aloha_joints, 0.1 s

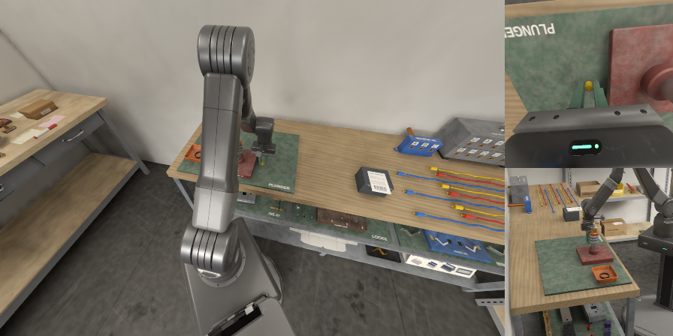R joints 39 46 93 0 40 1, 385 -350 53, 0 0 -100, 64 77 0, 16. Torso joints 532. Base. Camera -101 -38 708, 56 -29 -77, -46 -89 0
[0.684, 0.809, 1.631, 0.002, 0.699, 0.009, 0.15, 0.532, 0.000, 0.000, 0.000]

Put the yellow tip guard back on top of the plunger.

[0.643, 0.715, 1.622, 0.002, 0.803, 0.050, 0.11, 0.532, 0.000, 0.000, 0.000]
